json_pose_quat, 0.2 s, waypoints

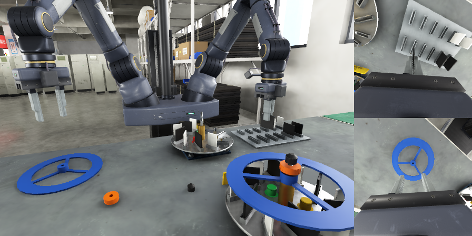R 401 -415 172, 0 0 -100, -61 79 0, 46. L 432 259 100, 0 0 -100, -28 96 0, 3. Base. Camera 976 -228 296, -92 26 -28, 28 96 -3
{"right": {"position": [0.401, -0.415, 0.172], "rotation": [0.003, 0.320, -0.947, 0.001], "gripper": 0.046}, "left": {"position": [0.432, 0.259, 0.100], "rotation": [0.001, -0.143, 0.990, 0.000], "gripper": 0.003}, "base": [0.000, 0.000, 0.000]}

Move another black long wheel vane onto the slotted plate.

{"right": {"position": [0.401, -0.416, 0.172]}, "left": {"position": [0.441, 0.186, 0.100], "rotation": [0.000, -0.288, 0.958, 0.001], "gripper": 0.000}}
